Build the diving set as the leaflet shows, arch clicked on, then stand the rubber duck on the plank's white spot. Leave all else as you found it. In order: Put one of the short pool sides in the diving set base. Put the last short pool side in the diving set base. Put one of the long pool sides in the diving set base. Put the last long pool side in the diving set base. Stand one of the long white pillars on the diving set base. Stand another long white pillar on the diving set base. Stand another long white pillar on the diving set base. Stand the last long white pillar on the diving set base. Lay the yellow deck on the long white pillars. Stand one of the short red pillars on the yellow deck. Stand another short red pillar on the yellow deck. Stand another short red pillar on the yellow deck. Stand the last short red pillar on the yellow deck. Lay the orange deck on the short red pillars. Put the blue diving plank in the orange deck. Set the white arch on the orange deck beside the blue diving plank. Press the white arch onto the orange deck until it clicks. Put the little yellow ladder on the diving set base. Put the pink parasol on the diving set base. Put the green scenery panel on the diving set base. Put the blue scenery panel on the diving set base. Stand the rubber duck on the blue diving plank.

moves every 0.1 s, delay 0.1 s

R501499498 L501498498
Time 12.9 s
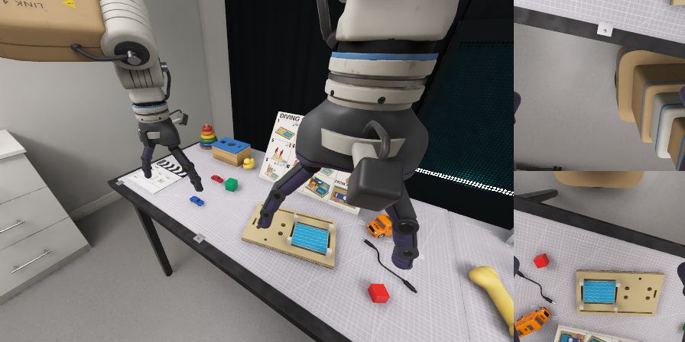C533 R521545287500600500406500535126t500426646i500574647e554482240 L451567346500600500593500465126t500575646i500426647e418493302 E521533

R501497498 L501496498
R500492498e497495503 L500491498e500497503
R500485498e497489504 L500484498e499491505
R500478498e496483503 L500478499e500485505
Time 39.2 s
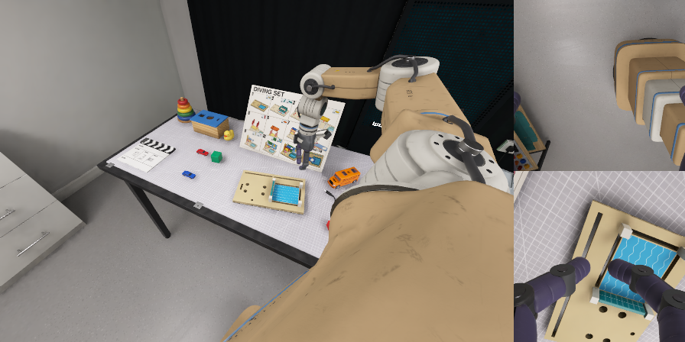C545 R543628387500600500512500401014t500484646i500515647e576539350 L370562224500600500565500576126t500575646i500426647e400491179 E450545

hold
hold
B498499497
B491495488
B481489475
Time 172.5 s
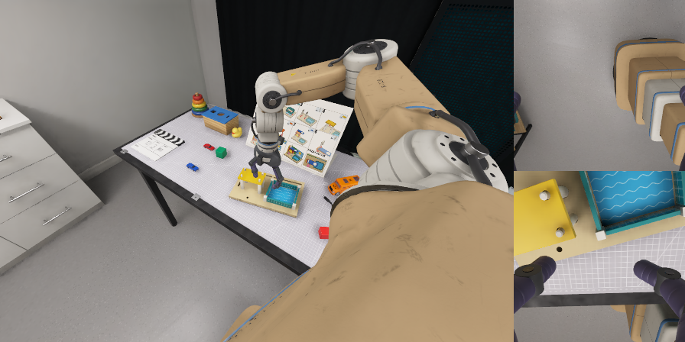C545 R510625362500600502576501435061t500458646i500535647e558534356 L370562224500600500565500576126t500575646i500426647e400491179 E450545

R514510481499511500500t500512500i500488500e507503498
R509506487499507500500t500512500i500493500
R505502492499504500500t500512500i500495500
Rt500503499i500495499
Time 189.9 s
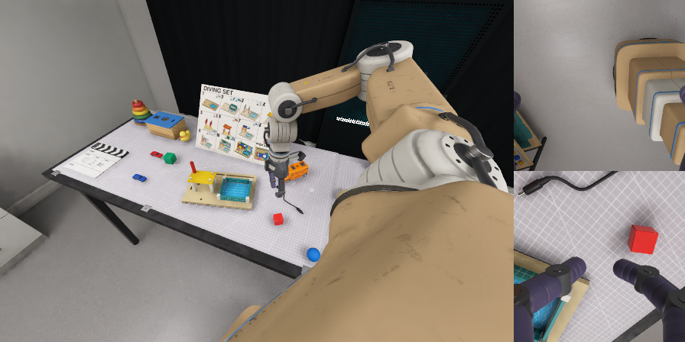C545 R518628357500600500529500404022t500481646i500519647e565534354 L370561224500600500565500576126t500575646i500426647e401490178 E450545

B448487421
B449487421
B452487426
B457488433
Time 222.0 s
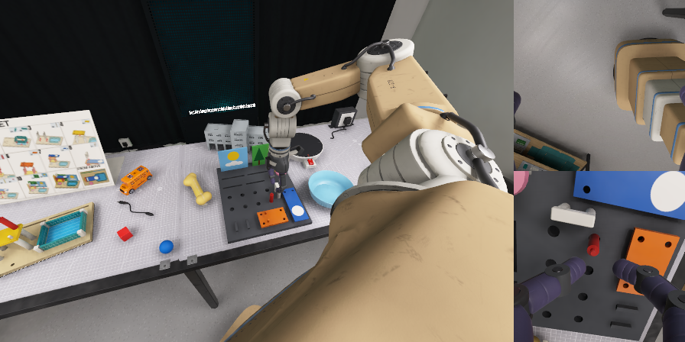C545 R517627361500600500539500408022t500481646i500519646e564534354 L369560224500600500565500576126t500575646i500426647e400490180 E450545

hold
R498510500500499500500
R494522501
R495527501500499500500e487515504 L499500499
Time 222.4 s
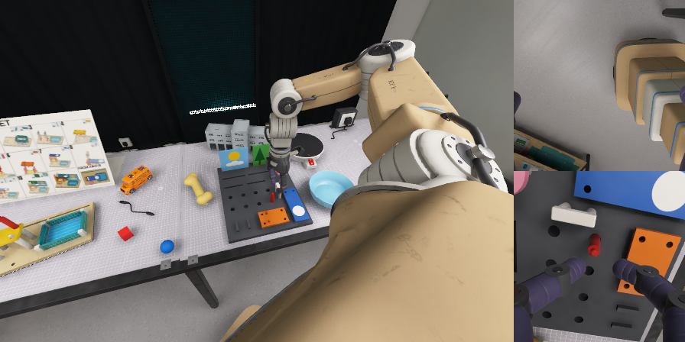C545 R518629361500600500539500408022t500481646i500519646e564534354 L370560224500600500565500576126t500575646i500426647e401490179 E450545

R498526500
R500520499
R500513499
R500506498
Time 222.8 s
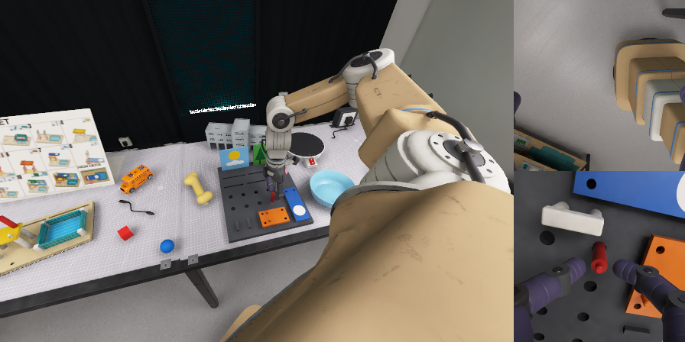C545 R516640361500600500540500408022t500481646i500519646e560539355 L370559224500600500565500576126t500575646i500426647e402489179 E450545

hold
R501498499
Rt500505500i500495500
hold
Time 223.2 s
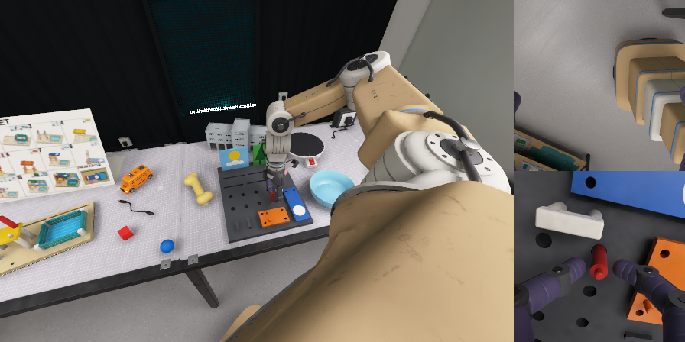C545 R516642361500600500540500408022t500481646i500519646e560540356 L370559224500600500565500576126t500575646i500426647e401489180 E450545

R500499499
Rt500505500i500495500
Ri500495500
Rt500505498i500492497
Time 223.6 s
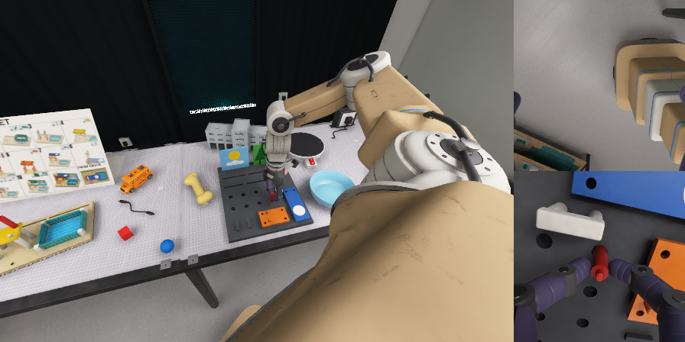C545 R516642362500600500540500408012t500486646i500514647e560540356 L370559224500600500565500576126t500575646i500426647e401489180 E450545

Rt500517491i500473485
Rt500528483i500460472
Rt500530481i500458469
Rt500531481i500457468
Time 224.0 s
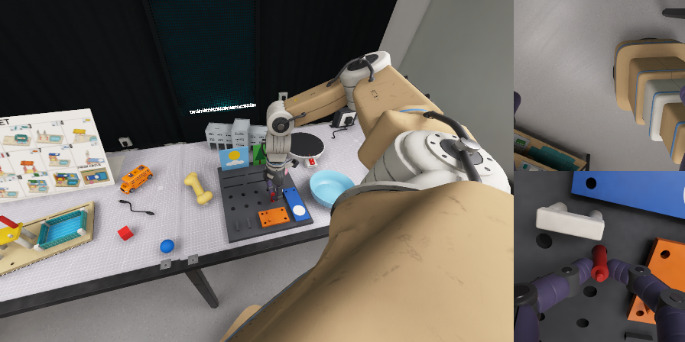C545 R516642361500600500540500408007t500488645i500512646e560540356 L370559224500600500565500576126t500575646i500426647e401489180 E450545

Rt500530481i500456468
hold
hold
R500490499
R499482499
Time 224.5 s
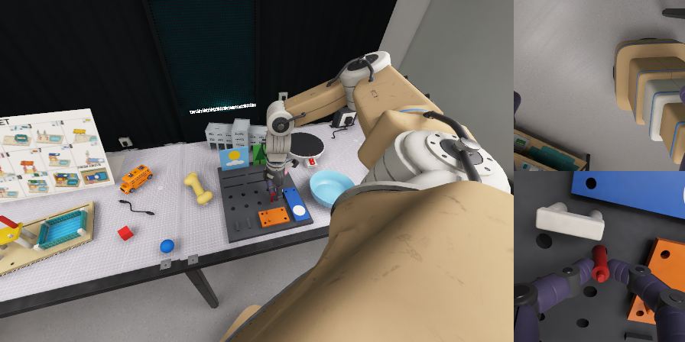C545 R516642361500600500540500408006t500489645i500512646e560540356 L370559224500600500565500576126t500575646i500426647e401489180 E450545

R493473502
R484467505500499500500
R472466509500498500500
R465469512500497499500
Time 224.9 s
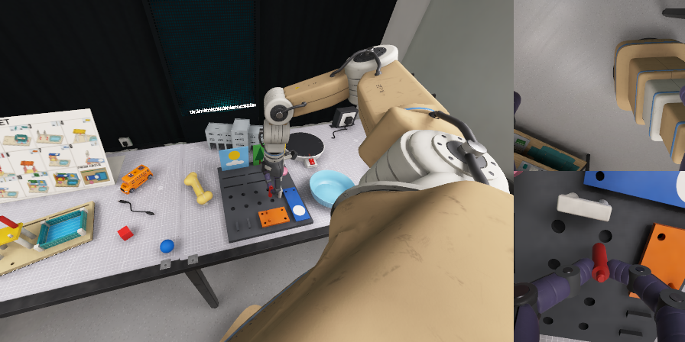C545 R513631363499600500541500409006t500489645i500512646e559536355 L370559224500600500565500576126t500575646i500426647e401489180 E450545

R462469514500497499500
R461469514500497500500
R465472511500497500500
R469475510e465485496
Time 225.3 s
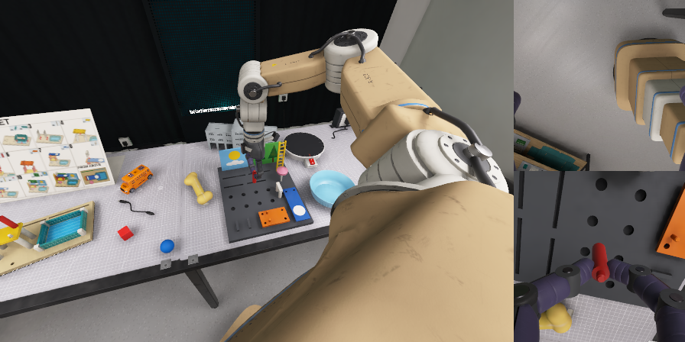C545 R498619369500600500544500410006t500489645i500512646e546530356 L370559224500600500565500576126t500575646i500426647e402489180 E450545

R478482507500498500500e472485495
R486488505e481487495
R494493502
hold
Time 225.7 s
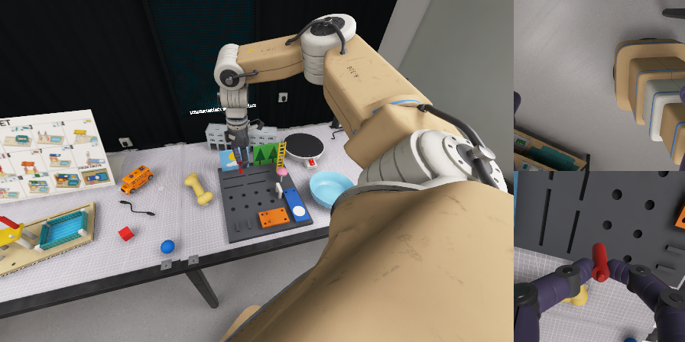C545 R487612373500600499547499412006t500489645i500512646e535524355 L370560224500600500565500576126t500575646i500426647e401490179 E450545

R501499499501500500500
hold
hold
hold
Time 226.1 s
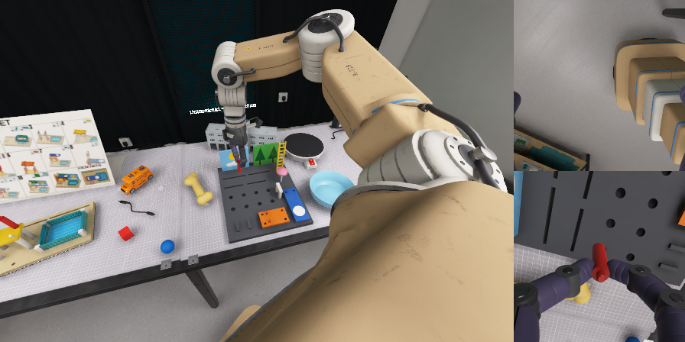C545 R487612373500600500547500412006t500489645i500512646e534524354 L370560224500600500565500576126t500575646i500426647e401490179 E450545

hold
R502499499
R503499499
hold
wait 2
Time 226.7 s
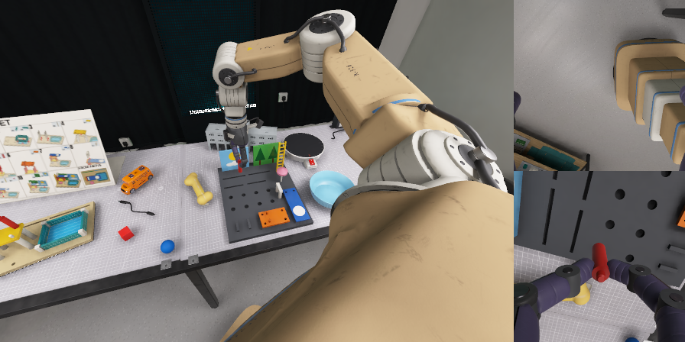C545 R487612373500600500547500412006t500489645i500512646e535524354 L370560224500600500565500576126t500575646i500426647e401490179 E450545

B501501502
B505504509
B512508519
B518513530
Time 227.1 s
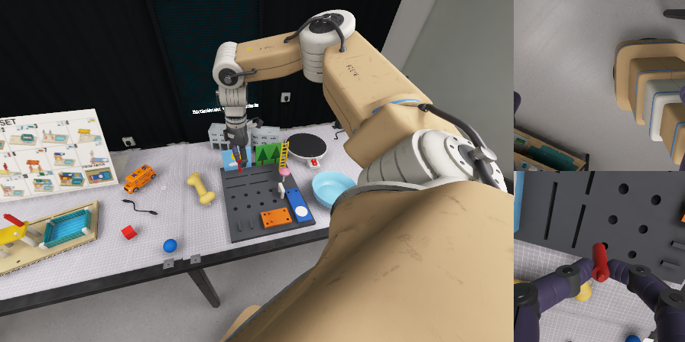C545 R487612373500600500547500412006t500489645i500512646e535524354 L370560224500600500565500576126t500575646i500426647e401490180 E450545

B523518540
B529522549
B533525557
B536528563
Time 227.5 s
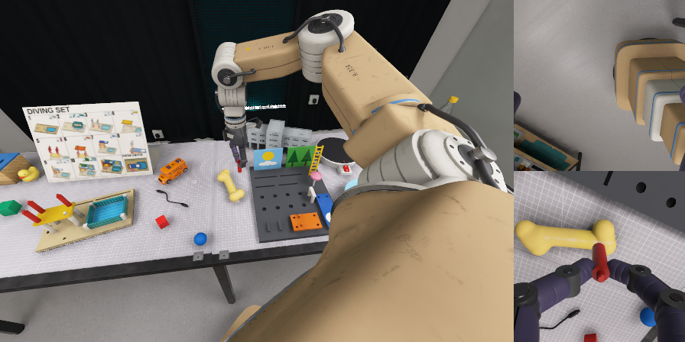C545 R487612373500600500547500412006t500489645i500512646e538524353 L370560224500600500565500576126t500575646i500426647e402490181 E450545

B539531568
B541533572
B543534574
B542532572
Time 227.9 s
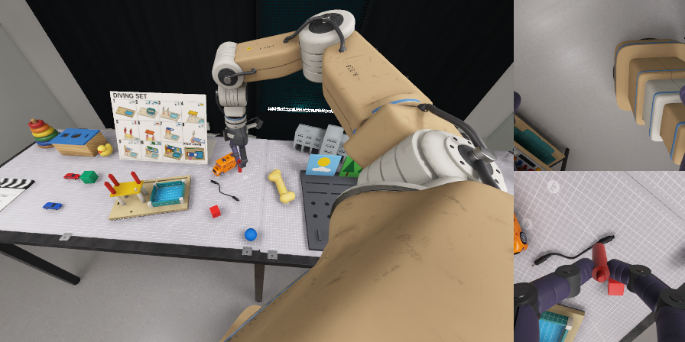C545 R487612373500600500547500412006t500489645i500512646e540524353 L370560224500600500565500576126t500575646i500426647e403490181 E450545

B541532571
B538530566
B536528562
B531524554
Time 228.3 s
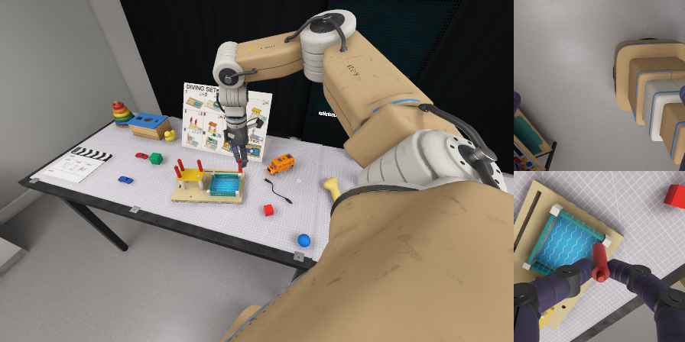C545 R488612373500600500547500412006t500489645i500512646e540524353 L371560224500600500565500576126t500575646i500426647e403490180 E450545

B527522547
B522517538
B516512527
R503499500500500501500t500529482i500456467 B510507517
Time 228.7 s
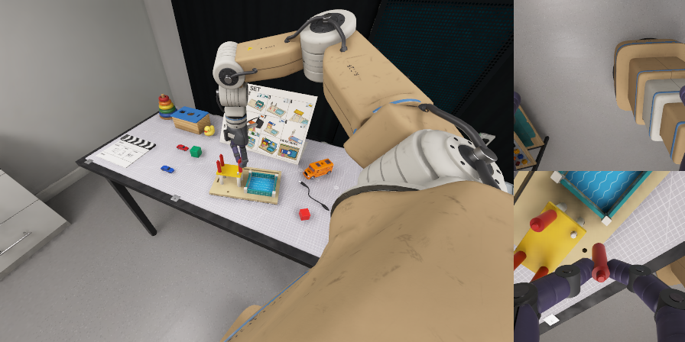C545 R488612373500600500547500412006t500489645i500512646e538524354 L371560224500600500565500576126t500575646i500426647e403490180 E450545

hold
R502499500
hold
R500499499
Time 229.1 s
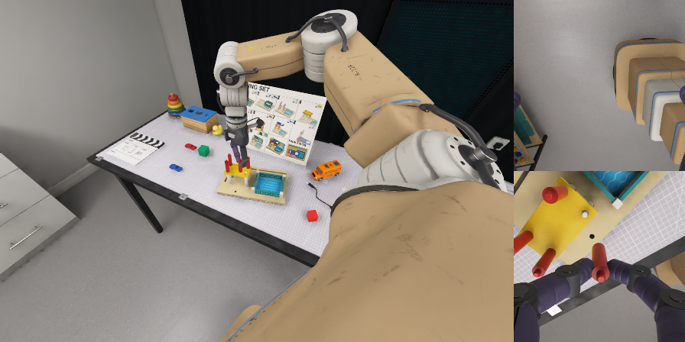C545 R487612373500600500547500412006t500489645i500512646e535524354 L370560224500600500565500576126t500575646i500426647e401490179 E450545

hold
hold
hold
R506502507499500500500
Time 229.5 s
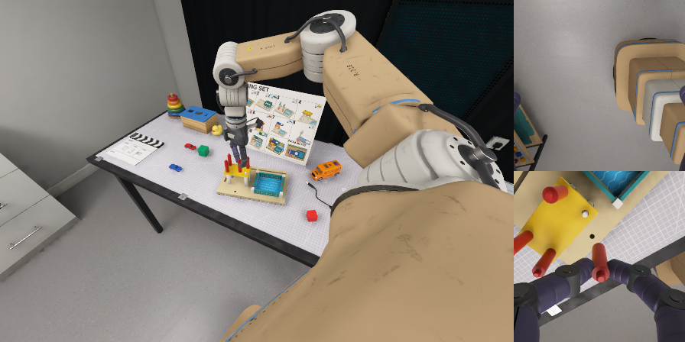C545 R487612373500600500547500412006t500489645i500512646e535524354 L370560224500600500565500576126t500575646i500426647e401490179 E450545

R510506516498500499500
R510510518498501499500
R508511514499501499500
R506510508
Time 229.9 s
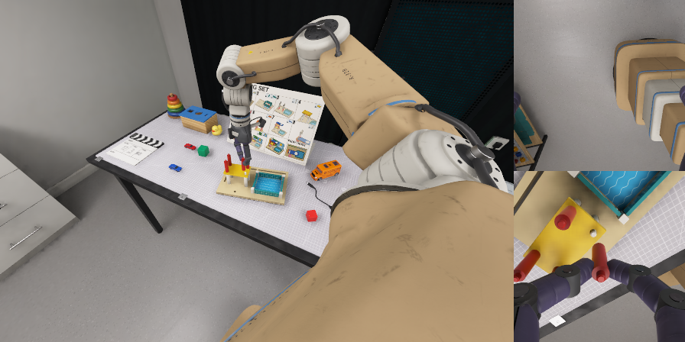C545 R490615379501600497546497411006t500489645i500512646e533526355 L370560224500600500565500576126t500575646i500426647e401490179 E450545

R502507501500500500500
R501505499
R500504498
hold
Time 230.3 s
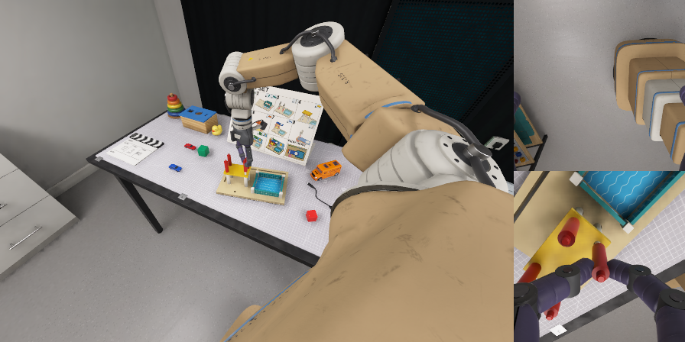C545 R491619381501600497546497411006t500489645i500512646e533528355 L370560224500600500565500576126t500575646i500426647e401490179 E450545

hold
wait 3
R500498499
R499498499
hold
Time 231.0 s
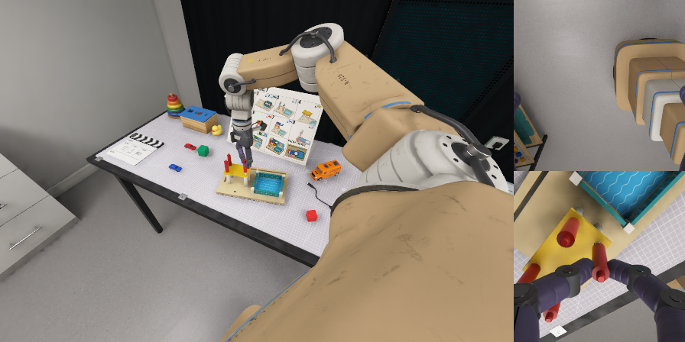C545 R491619381501600497546497411006t500489645i500512646e532529355 L370560224500600500565500576126t500575646i500426647e401490179 E450545

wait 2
R501499498
R501500498500499500500
R501501499500499499500
R501502499
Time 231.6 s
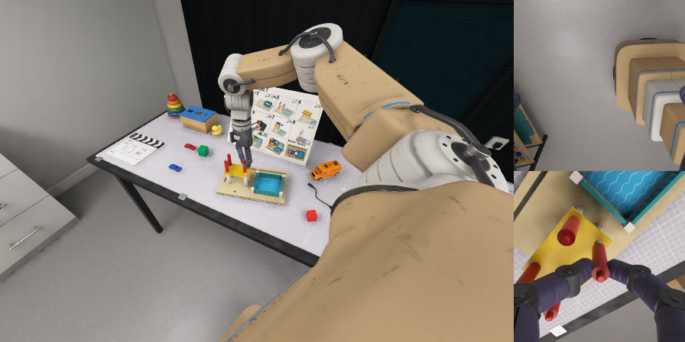C545 R491620381501600497547497412006t500489645i500512646e532529355 L370560224500600500565500576126t500575646i500426647e401490179 E450545

R501503499
R501503499
R501504498
R501504498
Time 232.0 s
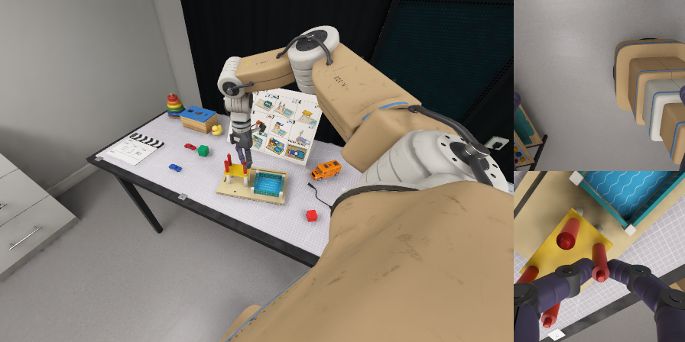C545 R491622381502600497547496412006t500489645i500512646e531530355 L370560224500600500565500576126t500575646i500426647e401490179 E450545

R501503499
hold
hold
hold
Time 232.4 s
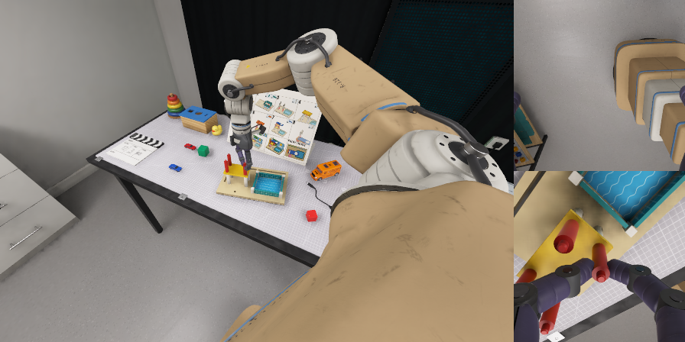C545 R491623381502600497547496412006t500489645i500512646e531531355 L370560224500600500565500576126t500575646i500426647e401490179 E450545

Rt500517492i500472485
Rt500502499i500497499
Rt500498500i500502500
Rt500496500i500503500
Rt500496500i500503500
hold
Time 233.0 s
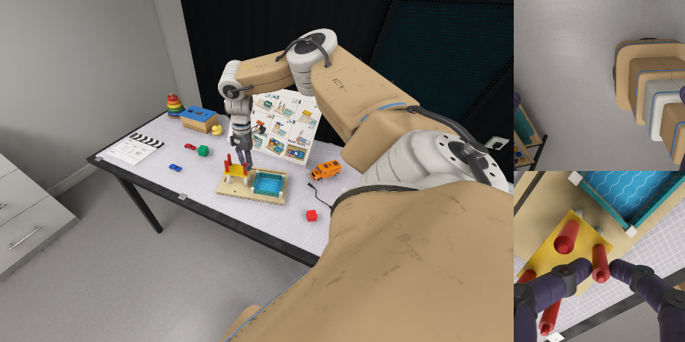C545 R491623381502600497547496412013t500485645i500515646e531531355 L370560224500600500565500576126t500575646i500426647e401490179 E450545

Ri500502500
Rt500498501i500502500
R501493498t500498501
R500481498t500498501
R501471493t500488500i500511500
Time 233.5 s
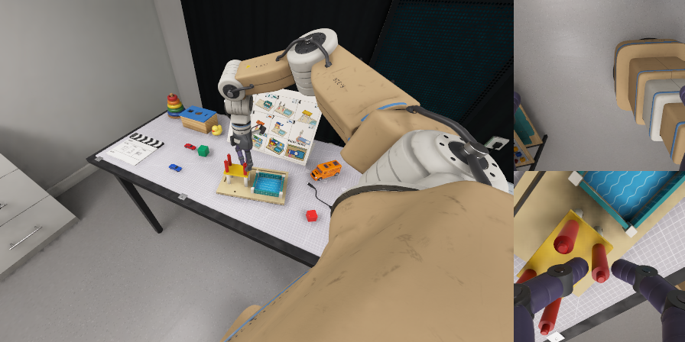C545 R491622381502600497547496412019t500482646i500518646e531530355 L370560224500600500565500576126t500575646i500426647e401490179 E450545

R502465482500502500500t500477500i500523500
R503472468501505500500
R504489457501507500500t500488500e517494501
R504507452501508500500e509496500
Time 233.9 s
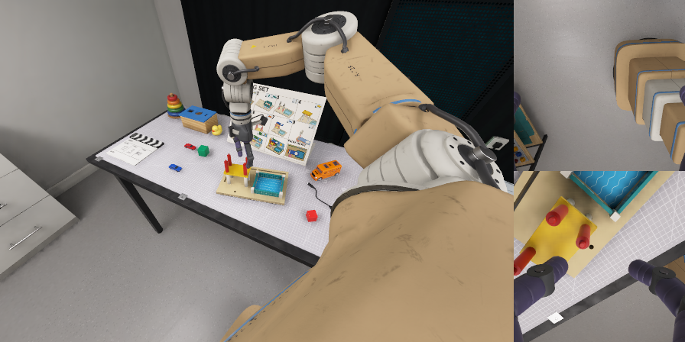C545 R491611374502600498544497410056t500463646i500535647e537524355 L370560224500600500565500576126t500575646i500426647e401490179 E450545

R504520452500508500500e503503501
R504527453500508500500e497511502
R504530454500508500500
R503529458500507501500
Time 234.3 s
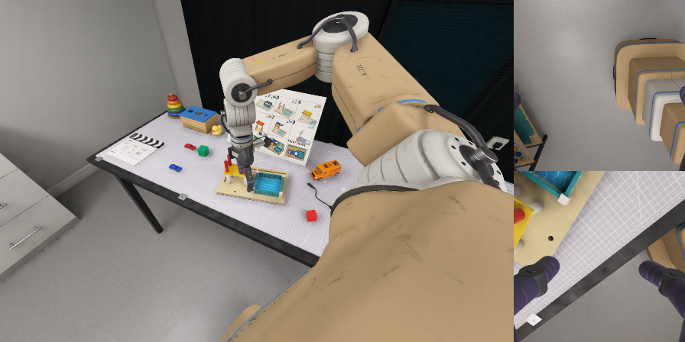C545 R492618355501600500533499406065t500459646i500541646e540525355 L370560224500600500565500576126t500575646i500426647e401490179 E450545

R503526462499506501500
R503521470499505501500
R502515478500504501500
R501508486
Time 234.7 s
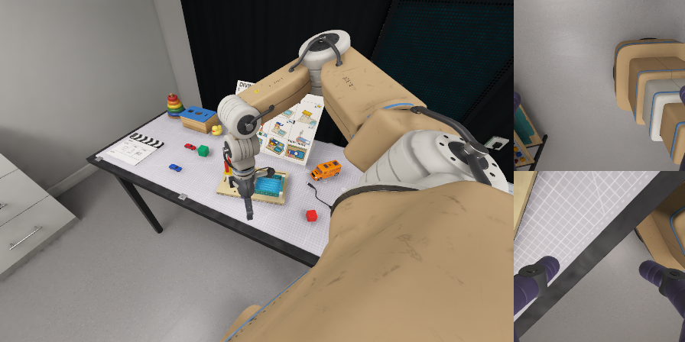C545 R493629339501600500524500403065t500459646i500541646e536532356 L370560224500600500565500576126t500575646i500426647e401490179 E450545

hold
hold
hold
hold
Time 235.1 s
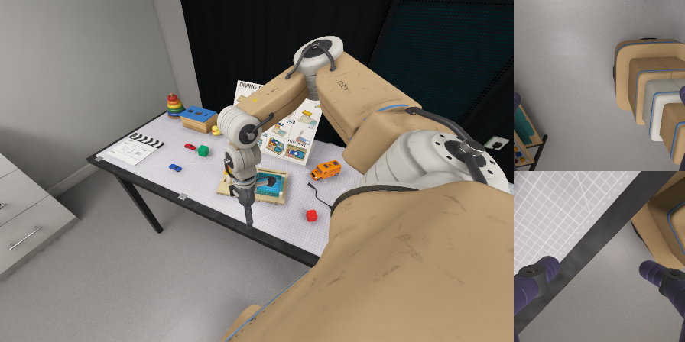C545 R493631336500600500522500403065t500459646i500541646e534534356 L370560224500600500565500576126t500575646i500426647e401490179 E450545

hold
R501499500
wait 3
B492498500
B479495500
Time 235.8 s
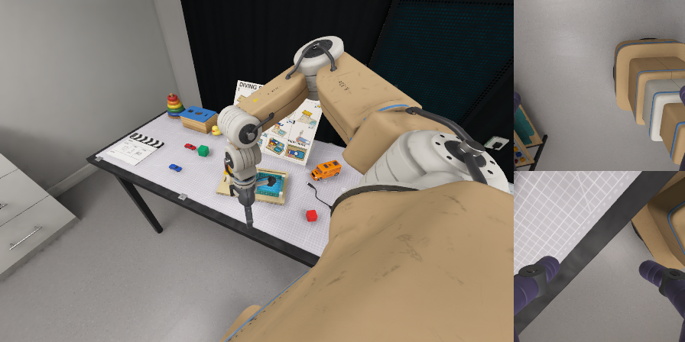C545 R494632336500600500523500403065t500459646i500541646e534534356 L370560224500600500565500576126t500575646i500426647e401490179 E450545

R504498498 B470492501
B471492501
B482495500
B491496496
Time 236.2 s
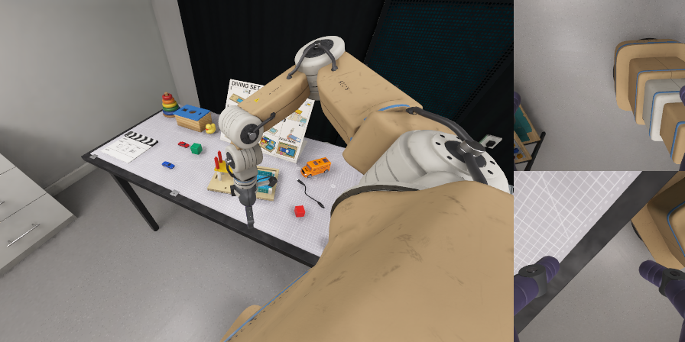C545 R493631336499600500523500403065t500459646i500541646e532534357 L370559224500600500565500576126t500575646i500426647e399490180 E450545

B490493487
B482488475
B472483464
R507498498 B464477453
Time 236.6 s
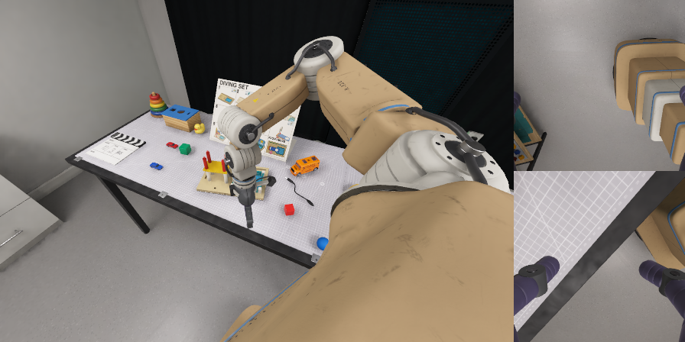C545 R495632335501600500522500403065t500459646i500541646e533534356 L371561224501600500565500576126t500575646i500426647e402490178 E450545

B457473444
B450470436
B445467429
B443466426
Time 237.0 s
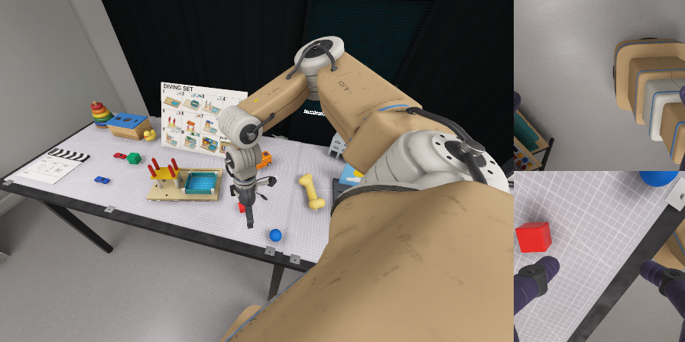C545 R494632336500600500522500403065t500459646i500541646e529534357 L370560224500600500565500576126t500575646i500426647e400490176 E450545

B440464423
B440464423
B443466427
B446468432
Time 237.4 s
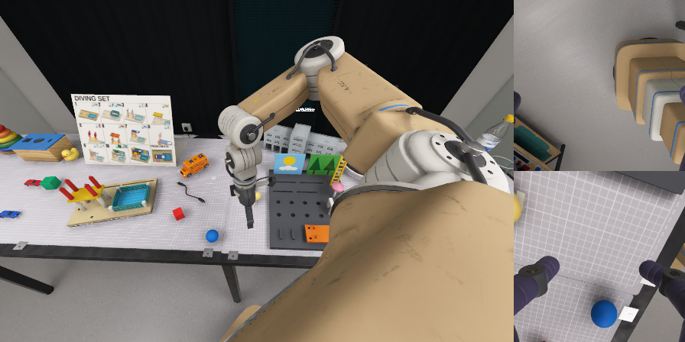C545 R493632336499600500523500403065t500459646i500541646e527534357 L370560224500600500565500576126t500575646i500426647e398490176 E450545

B450470436
B458475446
B465478455
B474483466
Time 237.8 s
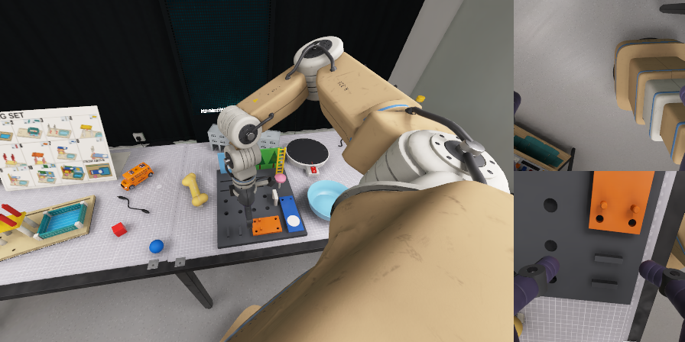C545 R493632336500600500523500403065t500459646i500541646e533534356 L370560224500600500565500576126t500575646i500426647e400490179 E450545

B483489478
B493495490
hold
hold
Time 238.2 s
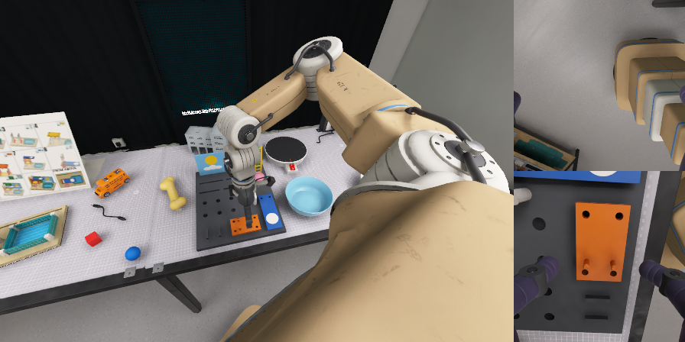C545 R493632336500600500523500403065t500459646i500541646e533534356 L369560224500600500565500576126t500575646i500426647e400490180 E450545

hold
hold
hold
L501499499
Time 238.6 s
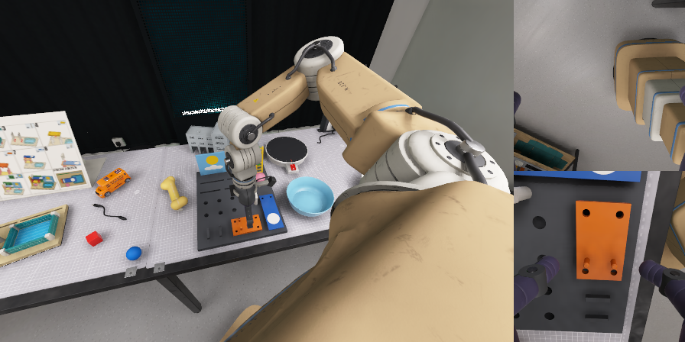C545 R494632336500600500523500403065t500459646i500541646e534534356 L370560224500600500565500576126t500575646i500426647e401490179 E450545

hold
hold
hold
hold
R500511498
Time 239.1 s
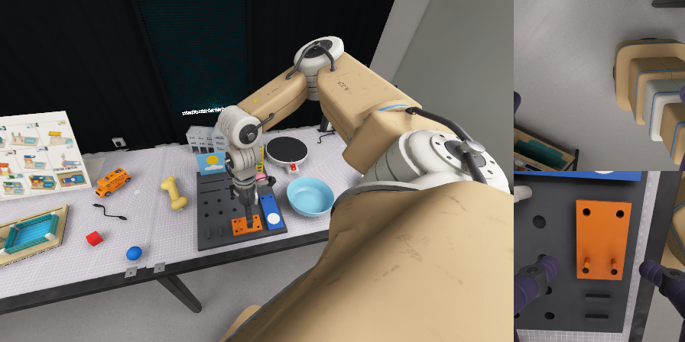C545 R494632336500600500523500403065t500459646i500541646e534534356 L370560224500600500565500576126t500575646i500426647e401490179 E450545

R499524497500501500500
R499529497
R500527498
R501521499
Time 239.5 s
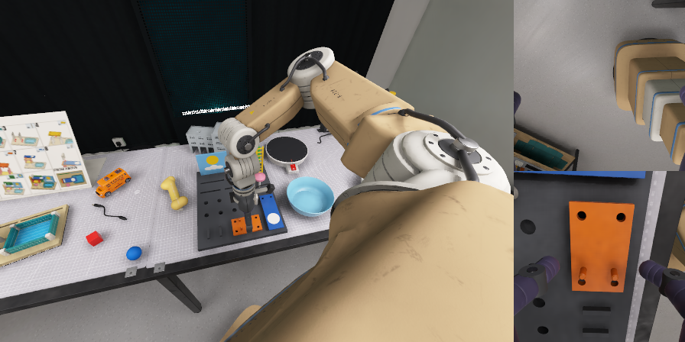C545 R493640335501600500522500402065t500459646i500541646e532539356 L370560224500600500565500576126t500575646i500426647e401490179 E450545

R501514499
R501507499
hold
R501499499
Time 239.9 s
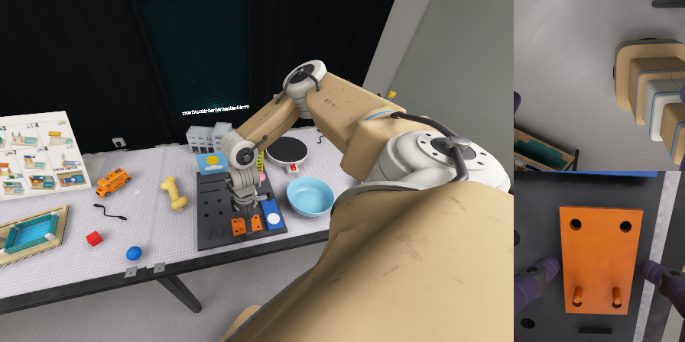C545 R493647335500600500522500402065t500459646i500541646e531544355 L370560224500600500565500576126t500575646i500426647e401490179 E450545

Rt500505500i500495500
hold
Rt500505500i500495500
Rt500505500i500495500
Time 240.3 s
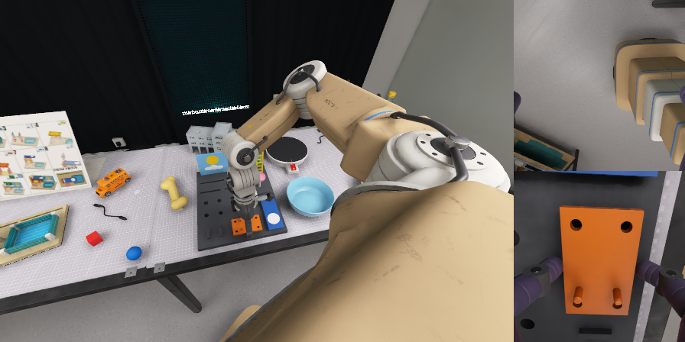C545 R493647335500600500522500402058t500463646i500537646e531544355 L370560224500600500565500576126t500575646i500426647e401490179 E450545

Rt500505500i500495500
Rt500507499i500490499
Rt500520494i500469491
Rt500533488i500453480
Rt500535486i500450476
Rt500535486i500449476
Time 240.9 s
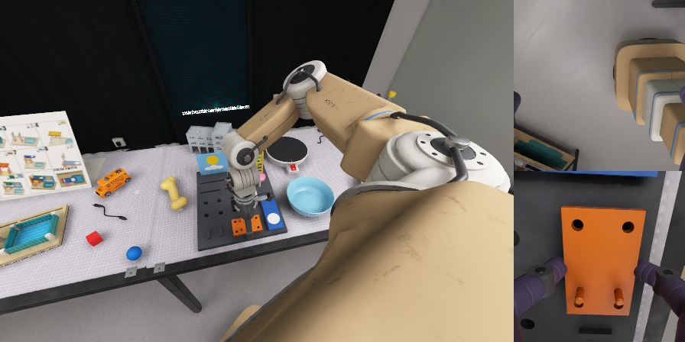C545 R493647335500600500522500402051t500467645i500535646e531544355 L370560224500600500565500576126t500575646i500426647e401490179 E450545

Rt500533487i500451478
Rt500532488i500452479
Rt500531489i500453480
R500497500i500454481
R499489501t500530489
R497479504
